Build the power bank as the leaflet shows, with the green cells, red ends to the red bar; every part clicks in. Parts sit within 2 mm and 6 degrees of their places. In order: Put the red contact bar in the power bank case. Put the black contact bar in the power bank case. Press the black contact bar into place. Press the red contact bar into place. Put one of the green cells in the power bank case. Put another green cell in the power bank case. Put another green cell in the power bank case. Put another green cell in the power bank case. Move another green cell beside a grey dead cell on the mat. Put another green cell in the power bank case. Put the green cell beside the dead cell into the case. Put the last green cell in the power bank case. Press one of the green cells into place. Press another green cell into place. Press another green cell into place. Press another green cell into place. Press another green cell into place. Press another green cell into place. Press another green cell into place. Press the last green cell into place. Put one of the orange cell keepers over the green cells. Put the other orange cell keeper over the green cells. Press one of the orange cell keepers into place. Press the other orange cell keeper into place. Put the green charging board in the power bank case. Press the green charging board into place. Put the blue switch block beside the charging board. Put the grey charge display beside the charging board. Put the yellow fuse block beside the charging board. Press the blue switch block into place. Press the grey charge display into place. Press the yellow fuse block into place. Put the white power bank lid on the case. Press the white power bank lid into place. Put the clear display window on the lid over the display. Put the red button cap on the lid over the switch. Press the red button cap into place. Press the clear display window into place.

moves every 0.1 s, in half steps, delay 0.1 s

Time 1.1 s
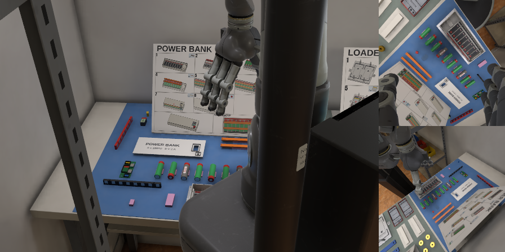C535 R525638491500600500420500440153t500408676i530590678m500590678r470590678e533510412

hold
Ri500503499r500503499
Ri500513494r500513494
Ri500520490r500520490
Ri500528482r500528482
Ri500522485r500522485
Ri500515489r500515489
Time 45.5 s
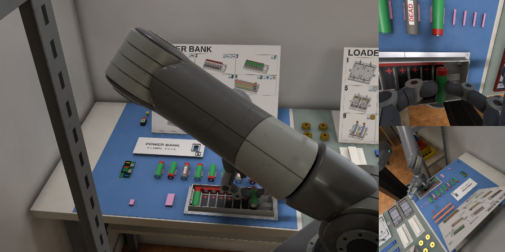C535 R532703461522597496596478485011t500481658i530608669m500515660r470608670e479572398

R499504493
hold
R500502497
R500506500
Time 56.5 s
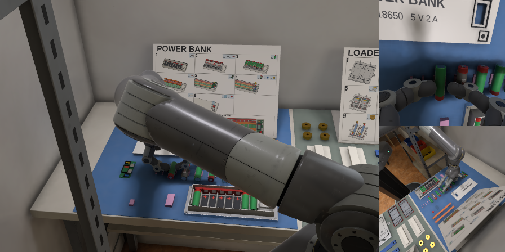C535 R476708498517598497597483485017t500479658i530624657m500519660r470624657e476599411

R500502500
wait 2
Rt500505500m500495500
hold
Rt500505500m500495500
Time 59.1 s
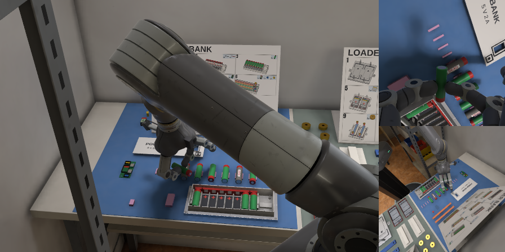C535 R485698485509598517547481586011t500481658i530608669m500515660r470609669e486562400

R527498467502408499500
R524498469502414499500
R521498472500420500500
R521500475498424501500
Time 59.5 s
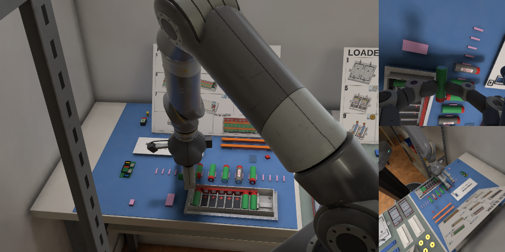C535 R490698478496598521481479596011t500481658i530608669m500515660r470608669e507548409

R522500476498426501500
R522500473500428500500
R522500473500428500500
R519500476498428501500
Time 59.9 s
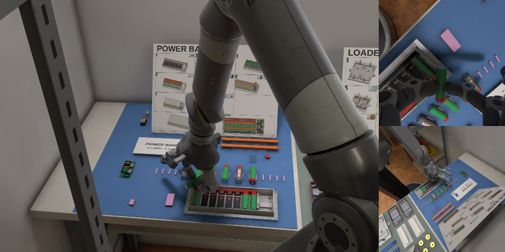C535 R494698472486598516431478569011t500481658i530608669m500515660r470608669e527544418

R520502478497428503500
R520504478498430501500
R516510481498448501500
R508516488498468501500
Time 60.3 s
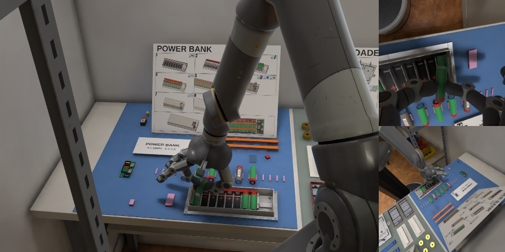C535 R498698467479598507405478524011t500481658i530608669m500515660r470608669e542544424

R503518495498486501500
R502518499
R502518499
R500516500
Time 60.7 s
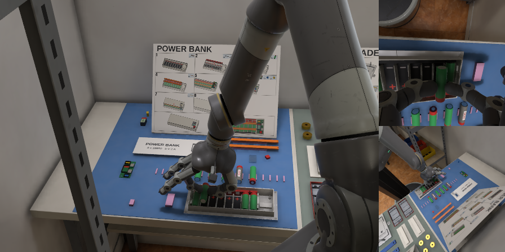C535 R499702465478597504404477515011t500481658i530608669m500515660r470608669e543547428

R500510497
R499502493
R500500494
R500502497
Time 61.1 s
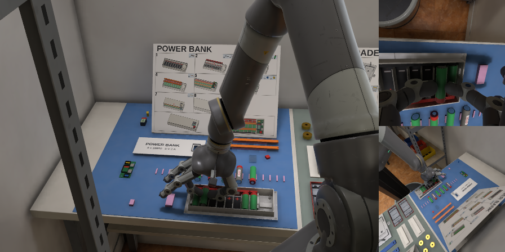C535 R499704465478597504404477515011t500481658i530608669m500515660r470608669e543548428

R500506500
R500510500
hold
hold
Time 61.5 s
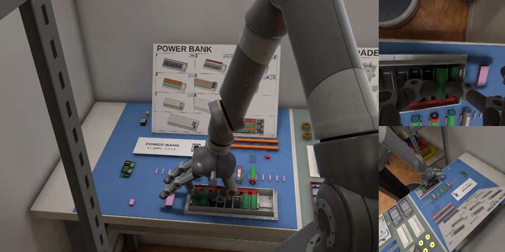C535 R499705465478597503404478515011t500481658i530608669m500515660r470608669e543549429

hold
R500500500t500501500m500498499
R500498500503500500500t500501500m500499500
R500486500t500499500m500501500
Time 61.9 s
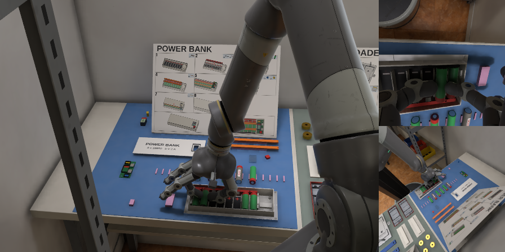C535 R499705465478597504404477515011t500481658i530608669m500515660r470608669e543549429

R503474503499500498500t500497500m500503500
R521466516i500503498m500505500r500503498
R543468532t500498500i500509494m500504500r500509494
R570478548499500498500i500512492r500512491
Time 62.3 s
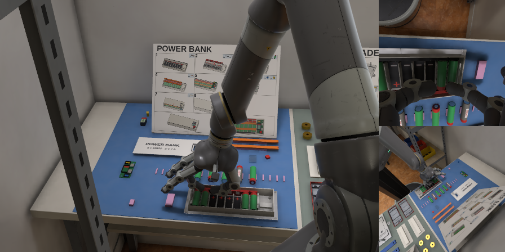C535 R504699468478598504404478515017t500478658i530611667m500519661r470611667e547545426

R586492561497500497500i500511492r500511491e542508512
R594500568499500496500i500508494r500508493
R594502568499500496500t500501500i500505496
R584502560r500503498
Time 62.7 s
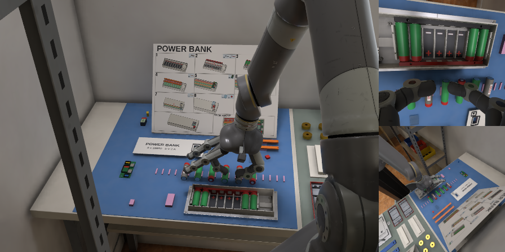C535 R524698483481598503403481515018t500478658i530623658m500519661r470623658e557548429

R571504550500500497500r500502499
R550510534
R527514519500500497500
R511510507i500502498
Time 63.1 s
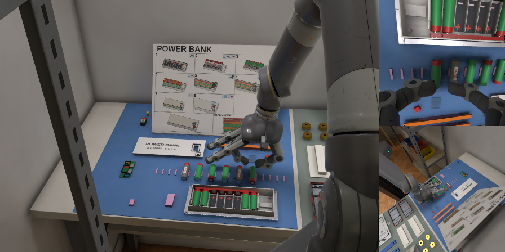C535 R535700491482598502403482515017t500479658i530623658m500519661r470624658e562552433

R501502502
hold
R500500500r500501499
R500504500
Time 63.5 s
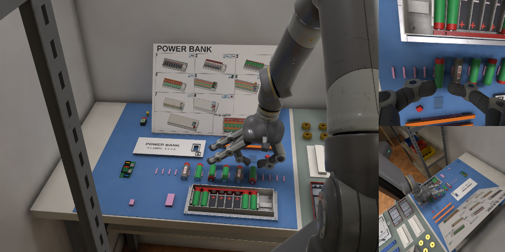C535 R536700491483598503403483515017t500479658i530623659m500519661r470624658e562552433

R498520494
R497536487500502500500
R498536488
R499526496
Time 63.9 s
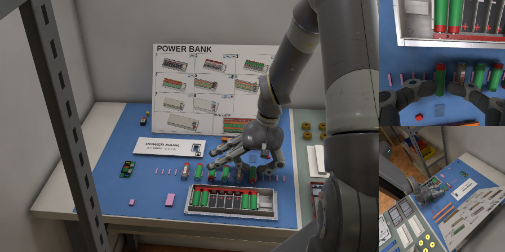C535 R535706489483598503403483516017t500479658i530623659m500519661r470623658e562555435

R499514498
R500504500
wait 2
Rt500504500i500502498m500495500
Rt500505500m500494500
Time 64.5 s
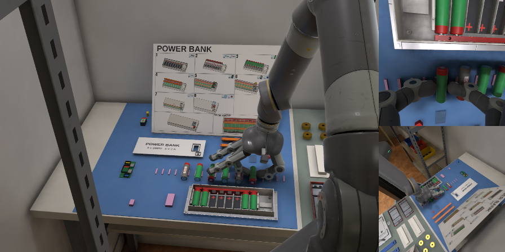C535 R535708489483598503403483516017t500479658i530623659m500519661r470623658e562556436

hold
Rt500499500m500499499
Rt500501498i500501499m500496497r500499500
Ri500498502r500496503
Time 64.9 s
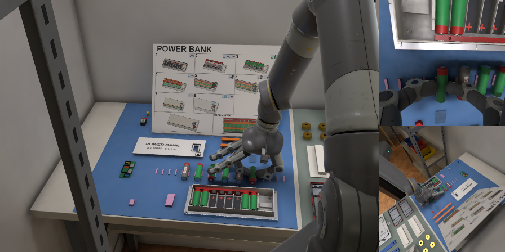C535 R535708489483598503403483516012t500481658i530622660m500516660r470623659e562556436

Rt500502498i500496503r500495504
Ri500496503r500498502
Ri500497502r500500499
Rr500501499
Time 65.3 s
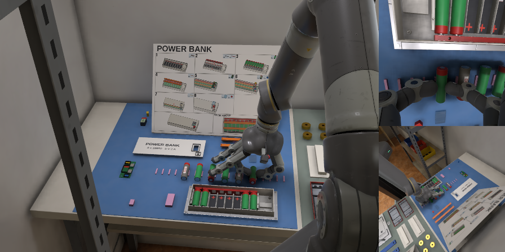C535 R535708489483598503403483516011t500481658i530614666m500515660r470615666e562556436

hold
R500498500i500503497
R500488500
R499474498500502500500
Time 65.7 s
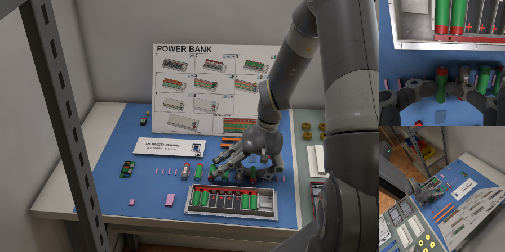C535 R535708489483598503403483516011t500481658i530611668m500515660r470612668e562556436

R498458494500516500500
R494450487500536500500
R489462481501562502500
R485484473501586502500
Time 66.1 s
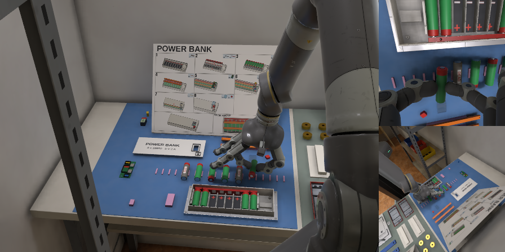C535 R534698487483598507408482535011t500481658i530610669m500515660r470612668e558547429

R484496469500594500500
R484500469500594500500
R485500473501588502500
R488500476501580502500
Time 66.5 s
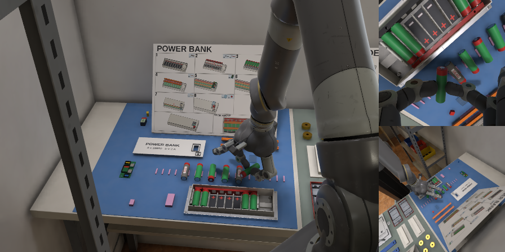C535 R531698481491598517454481587011t500481658i530609669m500515660r470612668e541543422

R486500478502574499500
R486500478502570499500
R486500480502568499500
R489500481499568498500
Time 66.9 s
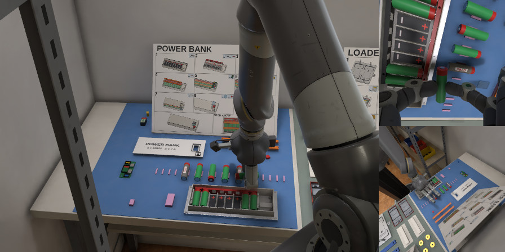C535 R529698476501598520509480598011t500481658i530609669m500515660r470612668e522543415

R488500479499568498500e392526452
R485500479502568499500
R485500479503574497500
R488502479500580497500
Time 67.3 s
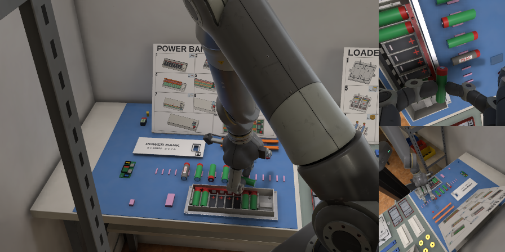C535 R526697471511598517558480579011t500481658i530609669m500515660r470612668e500550404

R485502476500584497500
R484500474500590497500
R487500475500588497500
R488502479500580497500
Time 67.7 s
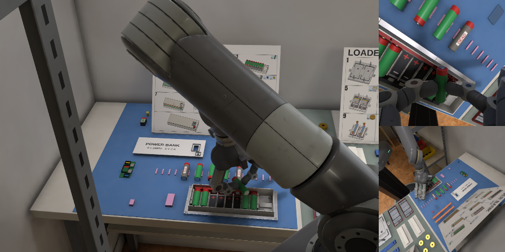C535 R523697465521598504596478517011t500481658i530609669m500515660r470612668e482564393

R493508485499560498500
R497514490500536500500
R498518494500518500500
R499518498
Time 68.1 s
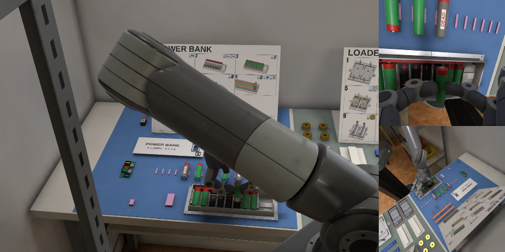C535 R521700462522597498596477486011t500481658i530609669m500515660r470612668e477571392

R500518500
R502518499
R502512499
R499504496
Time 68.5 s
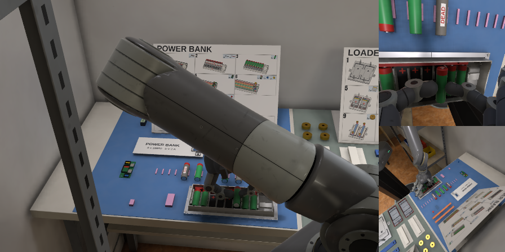C535 R521704462523597497596477485011t500481658i530609669m500515660r470612668e476573394

R498500494
R499500496
R502504499
R500508500
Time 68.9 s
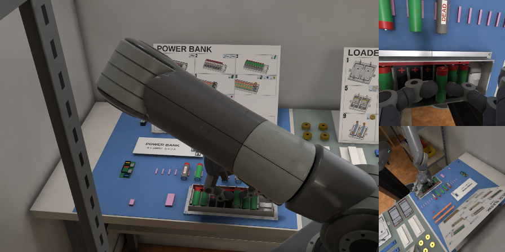C535 R521704461522597497596477486011t500481658i530609669m500515660r470612668e476573394

R500508500
hold
hold
Ri500505496m500497499r500505497
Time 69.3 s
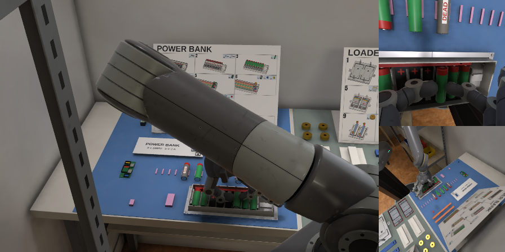C535 R521705461522597497596477486011t500481658i530609669m500515660r470612668e476574394

R500500500498502501500t500501500i500503498m500499500r500502499
R501498502t500499500i500501500m500501500r500499500
R500486500500500500500t500498500m500502500r500498502
R500476500i500502499m500503500r500500501
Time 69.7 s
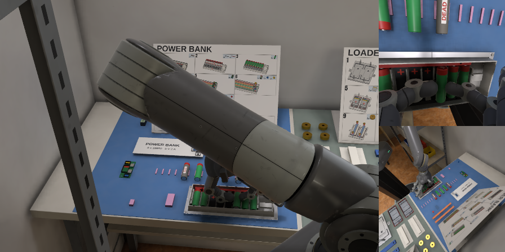C535 R521705462522597496596478485012t500481658i530610669m500516660r470612667e476573394

R499482498i500508494r500506495
Ri500511492r500509493
R501500502i500506495r500506495
Ri500506495r500505496
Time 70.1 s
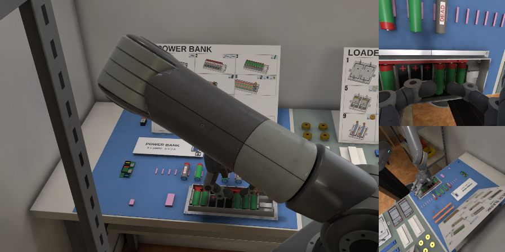C535 R521702461522597496596478485016t500479658i530617664m500518660r470616664e477572393

R500498503500498500500t500496501i500506494m500504500r500506495
R496486508501486502500t500487502i500506495m500512500r500505495
R493476519501470504500t500482504m500520507
R485480538499446508500t500481512m500521516
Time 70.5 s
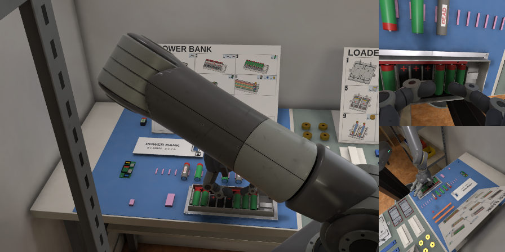C535 R520700463521598499597479493028t500473659i530624658m500525660r470622659e479568393

R480490556499422511500t500480517m500515515
R476496562496410511500m500511510r500501499
R476496565495408512500t500492507
R475496566492408512500
